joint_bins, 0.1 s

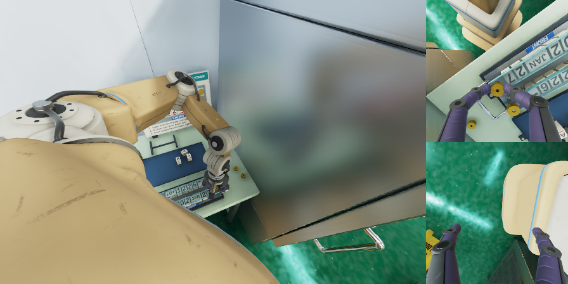R joints 9 21 -124 46 4 -23 30, -3 -304 596, 0 0 -100, 0 100 0, 126, tips 0 -74 146, 0 74 147. L joints 75 28 -113 118 -69 -25 121, 251 207 913, 0 0 -100, -54 84 0, 20, tips 0 19 146, 0 -17 146. Torso joints 655. Base. Head 43 50. Camera 69 52 1520, 46 44 -77, 68 -73 0

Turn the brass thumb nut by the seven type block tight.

128 128 128 128 128 128 128 255 128 128 128 128 128 128 131 127 123 129 133 128 83 10 128 128 128 128 128 128 128 128 128 128 128 128
